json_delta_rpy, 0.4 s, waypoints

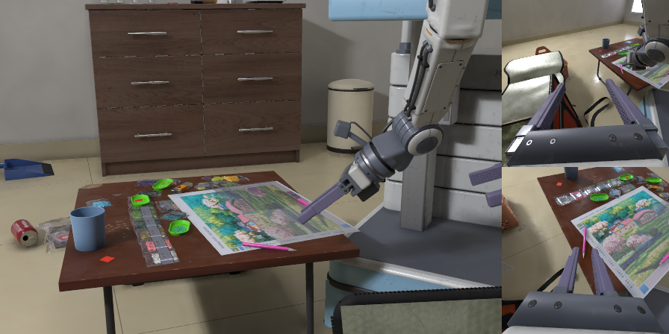R 489 -246 76, 18 -73 -66, -97 -24 0, 24. L 582 62 197, 37 -87 -33, -92 -39 1, 80. Camera 1340 160 411, -82 -51 -25, -52 85 -1

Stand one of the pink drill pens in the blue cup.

{"right": {"position": {"x": 0.1, "y": 0.1, "z": -14.4}}, "left": {"position": {"x": -0.2, "y": -0.1, "z": -14.4}}}
